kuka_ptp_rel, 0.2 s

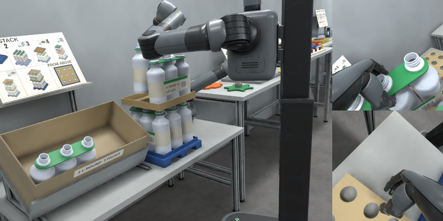R joints 14 57 -39 78 55 -57 -142, 519 -504 71, 66 -26 -71, -66 26 -71, 32, tips 17 23 124, 26 71 125, 6 71 125, -13 40 67. L joints 82 21 -57 101 47 -91 64, 542 -159 537, 9 0 -100, -92 39 -8, 38, tips 16 -16 123, 26 -73 124, 6 -69 124, -15 -73 121. Torso joints 658. Base. Camera -71 1255 669, 36 -89 -28, -93 -35 -9

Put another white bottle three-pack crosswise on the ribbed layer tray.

R: PTP_REL {A1 -0.04, A2 -0.05, A3 0.00, A4 -0.20, A5 0.10, A6 0.19, A7 -0.18}
R: GRIP(31.5)
L: PTP_REL {A1 0.01, A2 -0.25, A3 -0.95, A4 -0.05, A5 -0.34, A6 0.49, A7 0.69}
L: GRIP(23.1)
